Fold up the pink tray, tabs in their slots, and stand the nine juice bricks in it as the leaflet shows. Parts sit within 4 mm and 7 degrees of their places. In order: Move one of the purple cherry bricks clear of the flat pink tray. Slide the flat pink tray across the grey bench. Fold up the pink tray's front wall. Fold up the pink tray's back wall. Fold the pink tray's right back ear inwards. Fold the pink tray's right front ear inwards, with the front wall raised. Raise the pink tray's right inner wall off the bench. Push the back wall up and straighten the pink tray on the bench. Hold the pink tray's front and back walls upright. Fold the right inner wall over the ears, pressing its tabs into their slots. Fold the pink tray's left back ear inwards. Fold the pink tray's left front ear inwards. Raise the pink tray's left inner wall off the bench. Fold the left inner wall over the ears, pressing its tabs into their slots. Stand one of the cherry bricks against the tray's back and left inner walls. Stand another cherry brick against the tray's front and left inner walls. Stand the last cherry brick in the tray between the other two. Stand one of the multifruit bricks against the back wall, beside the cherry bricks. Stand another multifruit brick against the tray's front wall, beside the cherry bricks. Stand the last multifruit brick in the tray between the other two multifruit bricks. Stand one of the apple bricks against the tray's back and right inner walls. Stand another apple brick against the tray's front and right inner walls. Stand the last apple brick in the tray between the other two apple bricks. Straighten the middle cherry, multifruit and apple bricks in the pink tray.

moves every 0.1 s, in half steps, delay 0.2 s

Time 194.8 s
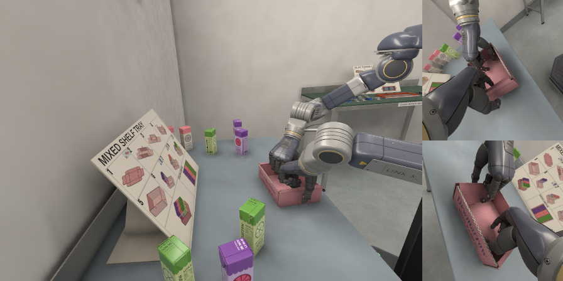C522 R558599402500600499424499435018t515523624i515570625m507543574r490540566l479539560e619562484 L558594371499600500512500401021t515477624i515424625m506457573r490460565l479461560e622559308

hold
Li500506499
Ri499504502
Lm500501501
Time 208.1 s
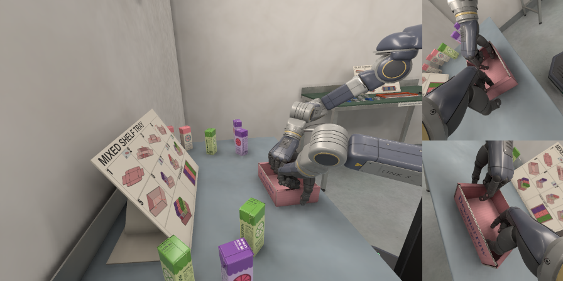C522 R558599402499600500424499435018t514524624i515570625m507543574r490540566l479539560e619563484 L556595371500600499510499401022t516479624i515427625m507457570r490459561l478460556e621558308

L500490504494500500500m500499503r500500502
L502486504492500500500m500499501
L502488502494500500500t500501500
Ll501501501
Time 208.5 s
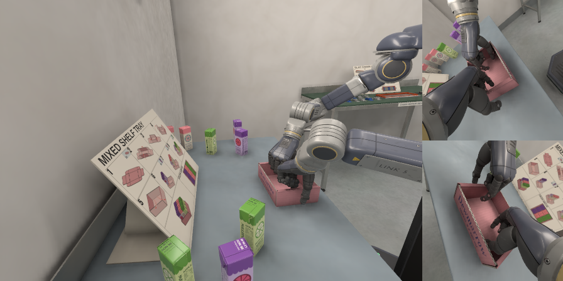C522 R557599402499600500424499435018t515524624i515570625m507543574r490540566l479539560e619563485 L556594371500600497510497401025t515481624i515425625m506457574r490460565l478460558e620557308

hold
hold
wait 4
R498488498500502500500 L502484502498500500500
R492468498500504500500 L502468504496500500500
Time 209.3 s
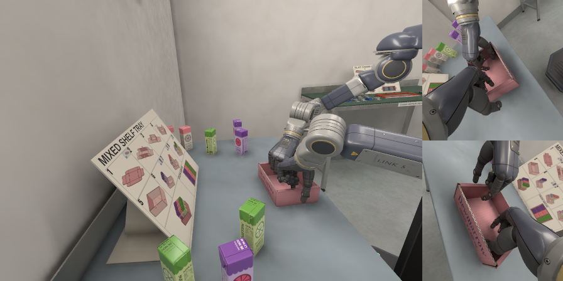C522 R557599402499600500424499435018t515524624i515570625m507543574r490540566l479539560e619563484 L556592371501600494510494401026t515482624i515425625m506456574r490460566l479461559e619556308

R492448500498504502500t500499500 L502462502496500500500
R498436502t499499500 L504460500498498500500
R502418508500498500500e474458508 L510454490500484500500
R504406518500494500500e474446516 L514450476504468502500
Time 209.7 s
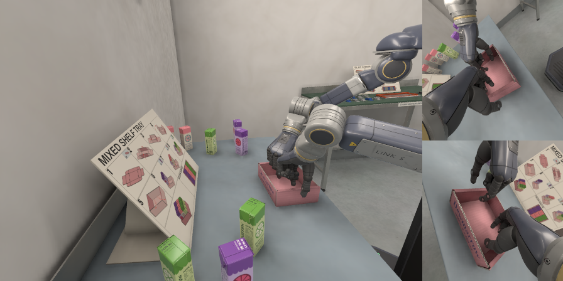C522 R556593402499600499423499436017t516525624i515570625m507543574r490540566l479539560e617560484 L556587371501600492510492401026t515482624i515425625m506456574r490460566l479461559e617553308

R505406542500486500500e490454528 L521442466508458504500
R507416562500478500500e505464538 L525434462508452502500e537496457
R507436560500478500500 L521442466506456502500
R505456546500484498500 L516456476506466502500
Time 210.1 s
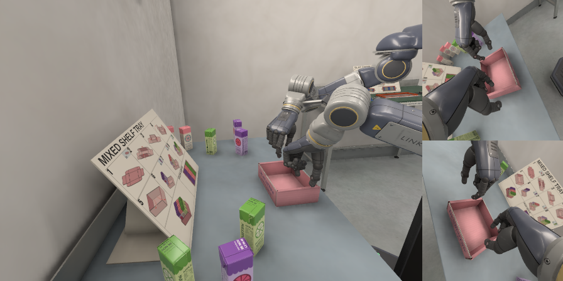C522 R556574407499600499426499432018t515524624i515570625m507543574r490540566l479539560e613551488 L559576367501600495531495405026t515482624i515425625m506456574r490460566l479461559e622552302

R502472530500490498500 L512470484504476500500
R500482518500494500500 L508482488502484500500
R502490508 L504492494
hold
